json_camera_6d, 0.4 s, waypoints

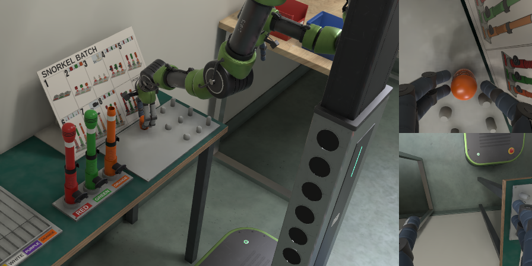R 186 -241 2022, -10 78 61, -59 44 -67, 126, tips 0 -75 146, 12 74 147, -12 74 147. L -187 -47 1951, -11 78 62, -42 -60 68, 42, tips 0 30 146, 12 -29 146, -12 -28 146. Base. Camera 1984, 10 -78 -62
{"right": {"position": [0.186, -0.241, 2.022], "rotation": [0.797, 0.434, -0.420, -0.595, 0.444, -0.670], "gripper": 0.126, "thumb": [0.000, -0.075, 0.146], "index": [0.012, 0.074, 0.147], "middle": [-0.012, 0.074, 0.147]}, "left": {"position": [-0.187, -0.047, 1.951], "rotation": [-0.901, 0.188, -0.392, -0.421, -0.599, 0.681], "gripper": 0.042, "thumb": [0.000, 0.030, 0.146], "index": [0.012, -0.029, 0.146], "middle": [-0.012, -0.028, 0.146]}, "base": [0.000, 0.000, 0.000]}

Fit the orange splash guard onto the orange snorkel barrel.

{"right": {"position": [0.186, -0.241, 2.022], "rotation": [0.797, 0.434, -0.420, -0.595, 0.444, -0.670], "gripper": 0.126, "thumb": [0.000, -0.075, 0.146], "index": [0.012, 0.074, 0.147], "middle": [-0.012, 0.074, 0.147]}, "left": {"position": [-0.188, -0.044, 1.954], "rotation": [-0.904, 0.179, -0.388, -0.414, -0.595, 0.689], "gripper": 0.041, "thumb": [0.000, 0.028, 0.146], "index": [0.012, -0.028, 0.146], "middle": [-0.012, -0.027, 0.147]}, "base": [0.000, 0.000, -0.001]}
